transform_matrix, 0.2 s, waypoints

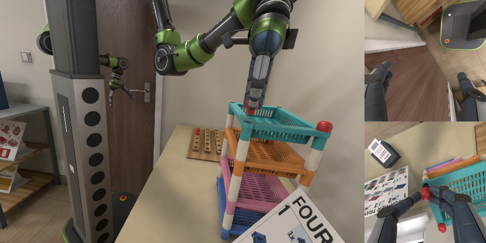R -34 -692 381, 1 0 -100, 96 29 1, 14, tips 0 -15 143, 12 16 146, -12 15 146. L 207 206 192, 29 -3 -96, -95 9 -29, 126, tips 0 75 145, 12 -74 147, -12 -74 147. Base. Camera -393 -796 437, 75 59 -31, 64 -76 8
right matrix: -0.293 0.956 0.005 -0.034 0.956 0.293 0.001 -0.692 -0.001 0.006 -1.000 0.381; gripper: 0.014; thumb: 0.000 -0.015 0.143; index: 0.012 0.016 0.146; middle: -0.012 0.015 0.146
left matrix: -0.098 -0.952 0.291 0.207 -0.995 0.093 -0.030 0.206 0.001 -0.293 -0.956 0.192; gripper: 0.126; thumb: 0.000 0.075 0.145; index: 0.012 -0.074 0.147; middle: -0.012 -0.074 0.147
base: 0.000 0.000 0.000

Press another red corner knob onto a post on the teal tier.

right matrix: -0.293 0.956 0.002 -0.034 0.956 0.293 -0.002 -0.693 -0.003 0.001 -1.000 0.378; gripper: 0.000; thumb: 0.000 0.005 0.134; index: 0.012 -0.004 0.138; middle: -0.012 -0.003 0.138
left matrix: -0.098 -0.952 0.291 0.207 -0.995 0.093 -0.030 0.207 0.002 -0.292 -0.956 0.192
